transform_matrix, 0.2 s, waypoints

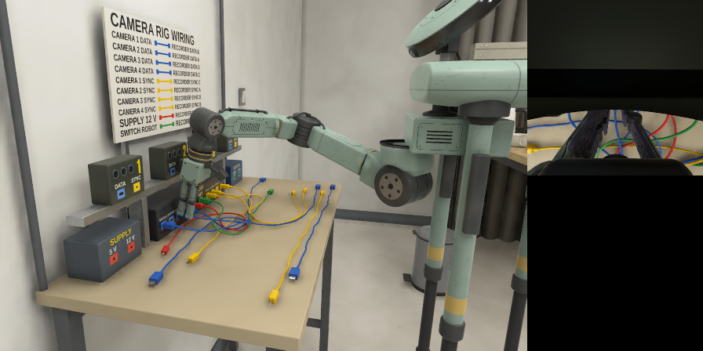R 785 116 54, 27 0 -96, 0 -100 0, 17. Base. Camera 336 999 381, 25 -94 -23, -97 -26 0
matrix: 0.964 -0.004 0.266 0.785 -0.004 -1.000 0.000 0.116 0.266 -0.001 -0.964 0.054; gripper: 0.017
base: 0.000 0.000 0.000

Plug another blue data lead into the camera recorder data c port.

matrix: 0.965 -0.004 0.260 0.784 -0.004 -1.000 -0.002 0.116 0.260 0.001 -0.965 0.054; gripper: 0.000
